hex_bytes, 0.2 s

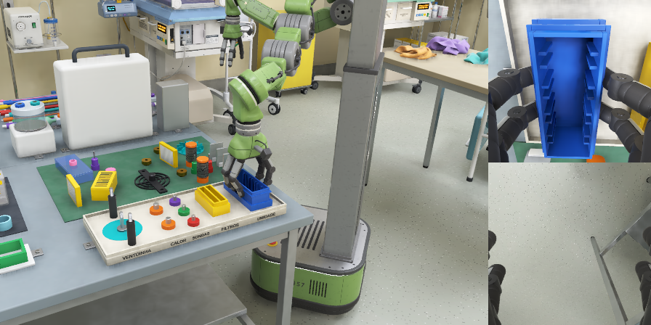R -35 533 2138, 0 100 0, -32 0 -95, 126, tips 18 -74 147, 18 74 147, -18 74 147, -18 -74 147. L 29 601 1130, 3 100 3, -87 4 -49, 44, tips 18 29 145, 18 -31 145, -18 -30 146, -18 29 145. Base. Camera 650, 1 43 90, 100 -3 0

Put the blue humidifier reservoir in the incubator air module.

8008008008008008000008008008008008008008008008008008008008027FF7FA8027FC7F6C5580083F8198007968328007A183380085B831800800800
